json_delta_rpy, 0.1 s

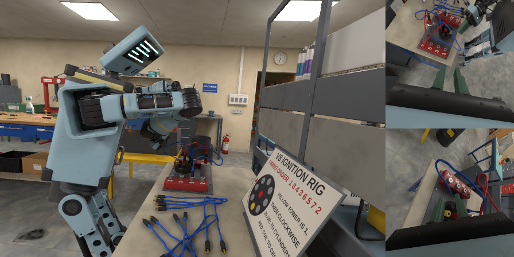R 330 86 152, 57 50 -65, 66 18 73, 24. L 419 360 358, -9 -57 -82, -99 17 -1, 21. Base. Camera 169 -977 455, 27 95 -16, 96 -27 5

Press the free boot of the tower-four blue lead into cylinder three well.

{"right": {"position": {"x": 6.4, "y": 7.1, "z": -12.2}, "rotation": {"roll": 0.8, "pitch": -3.8, "yaw": 0.9}}}
